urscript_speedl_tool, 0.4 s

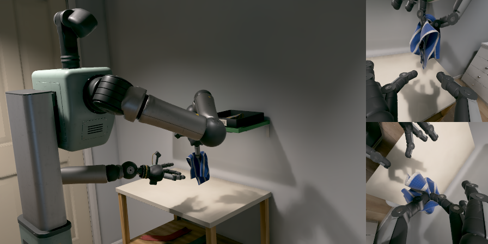R 39 456 1675, 2 88 47, 1 -47 89, 0, tips 0 -5 145, 23 78 145, 0 12 147, -23 77 145. L -49 540 1644, 92 25 30, 31 0 -95, 39, tips 0 29 145, 23 -102 129, 0 -28 146, -23 -101 131. Base. Camera 701, -1 18 98, 100 6 0

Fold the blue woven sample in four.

speedl(in_tool([0.000, 0.001, 0.001, 0.00, 0.00, 0.00]), a=5) # right
rq_move(255) # right
set_thumb([0.000, 0.000, 0.000]) # right
set_index([0.000, 0.000, 0.000]) # right
set_middle([0.000, 0.000, 0.000]) # right
set_ring([0.000, 0.000, 0.000]) # right
speedl(in_tool([0.000, -0.001, 0.067, 0.03, 0.00, -0.01]), a=5) # left
rq_move(175) # left
set_thumb([0.000, 0.000, 0.000]) # left
set_index([0.000, 0.000, 0.000]) # left
set_middle([0.000, 0.000, 0.000]) # left
set_ring([0.000, 0.000, 0.000]) # left
set_base([0.000, 0.000, 0.000])
